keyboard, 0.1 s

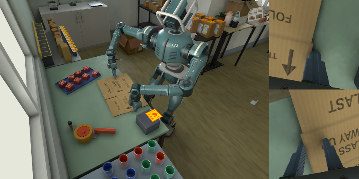R -168 854 1151, 12 95 -28, 39 -30 -87, 32. L 15 867 755, -1 100 4, 43 4 -90, 0. Base. Camera 880, 1 66 75, 100 -1 0

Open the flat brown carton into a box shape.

R> r5 x2
